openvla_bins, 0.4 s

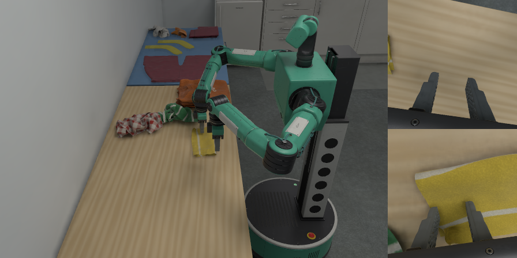R 45 -2 1928, 2 83 56, 6 56 -83, 37. L 102 71 1504, 2 82 57, -2 57 -82, 38. Base. Camera 1896, -3 -82 -57

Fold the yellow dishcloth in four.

128 133 131 128 128 128 86 128 128 128 128 128 128 89 128 128 128
